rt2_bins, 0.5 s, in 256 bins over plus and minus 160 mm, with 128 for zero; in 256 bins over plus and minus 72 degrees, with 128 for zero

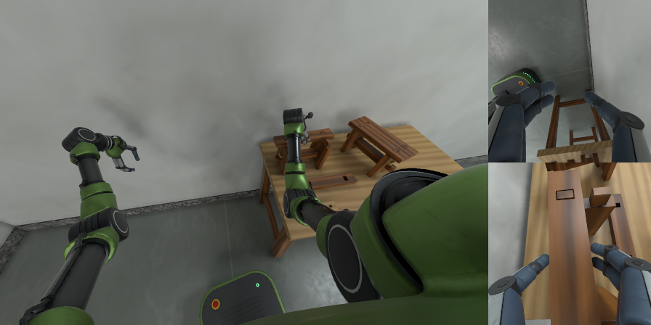R 636 -555 959, -10 -56 -82, -99 15 1, 59, tips 0 -38 145, 12 39 146, -12 38 146. L 766 289 939, -4 -15 -99, 88 -47 4, 44, tips 0 31 146, 12 -29 147, -12 -31 147. Base. Camera 107 -27 1578, 59 -22 -78, -35 -94 0

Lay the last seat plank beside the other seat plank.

0 120 146 159 128 128 128 81 128 118 128 128 136 128 128 136 128 128 128 128 128 128 128 166 128 128 128 128 128 128 128 128 128 128 128 128
